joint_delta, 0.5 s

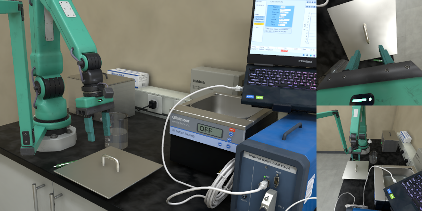R joints 53 -4 139 35 -8, 182 -240 122, 10 -13 -99, -71 -71 2, 54. Camera 222 -1178 493, 14 95 -28, 99 -14 3

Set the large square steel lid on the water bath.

R491659483354509500
